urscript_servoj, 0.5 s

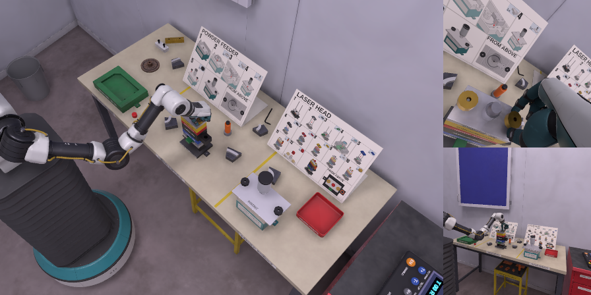R joints 49 23 81 18 -93 2, 613 -401 225, 0 0 -100, 99 -13 0, 9, tips 12 30 125, 19 65 126, 7 44 70, -10 42 62, -21 41 55. Torso joints 390. Base. Camera 11 -1171 1503, 38 40 -84, 73 -69 0
servoj([0.8549, 0.3938, 1.4124, 0.3103, -1.6150, 0.0364])
rq_move(230)
set_thumb([0.012, 0.030, 0.125])
set_index([0.019, 0.065, 0.126])
set_middle([0.007, 0.044, 0.070])
set_ring([-0.010, 0.042, 0.062])
set_little([-0.021, 0.041, 0.055])
set_torso([0.390])
set_base([0.000, 0.000, 0.0000])

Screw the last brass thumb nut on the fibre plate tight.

servoj([0.8557, 0.3928, 1.4121, 0.3082, -1.6161, 0.0364])
rq_move(211)
set_thumb([0.014, 0.025, 0.125])
set_index([0.016, 0.070, 0.126])
set_base([0.000, 0.000, -0.0003])
